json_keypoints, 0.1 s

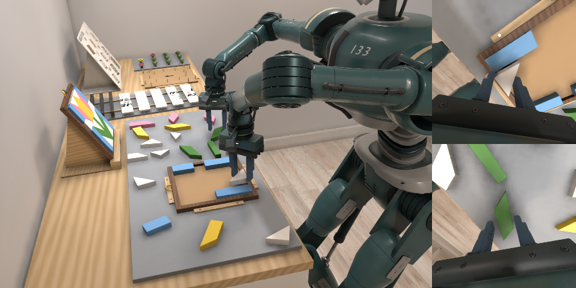R 366 -383 48, 0 -1 -100, 93 -36 1, 39. L 371 -44 61, 0 0 -100, 71 -71 0, 36. Base. Camera 604 845 645, -16 -87 -47, -98 21 -6
{"right": {"points": [365.7, -382.0, 167.7, 338.4, -372.4, 47.5, 393.6, -393.7, 47.8]}, "left": {"points": [371.1, -44.3, 180.6, 390.6, -64.4, 60.6, 350.8, -24.5, 60.7]}, "base": [0.0, 0.0, 0.000]}

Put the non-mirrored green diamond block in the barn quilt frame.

{"right": {"points": [365.6, -382.0, 158.1, 338.3, -372.3, 37.9, 393.5, -393.7, 38.2]}, "left": {"points": [371.5, -43.8, 174.2, 378.3, -51.2, 54.2, 364.0, -36.8, 54.2]}}
